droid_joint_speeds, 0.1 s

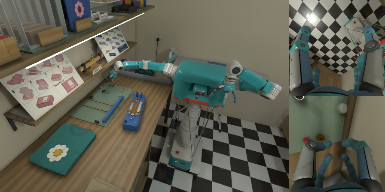R joints -50 60 61 90 -132 77 -88, 62 -868 905, -1 -58 -81, -64 -62 45, 34, tips 0 -23 123, 24 0 123, 0 24 123, -24 0 123. L joints 106 47 -52 94 -66 116 -11, 399 131 1164, 1 0 -100, 0 -100 0, 126, tips 0 73 123, 73 0 123, 0 -73 123, -73 0 123. Torso joints 382. Base. Camera 1363 -78 1773, -78 -24 -58, -32 95 4

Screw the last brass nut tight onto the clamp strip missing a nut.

[0.04, 0.04, -0.08, -0.09, 0.08, 0.03, -0.03, 0.73, 0.000, 0.000, 0.000, 0.000, 0.000, 0.000, 0.000, 0.000, 0.000, 0.000, 0.000, 0.000, 0.00, -0.01, 0.00, -0.01, 0.00, 0.00, -0.01, 0.00, 0.000, 0.000, 0.000, 0.000, 0.000, 0.000, 0.000, 0.000, 0.000, 0.000, 0.000, 0.000, 0.000, 0.000, 0.000, 0.00]
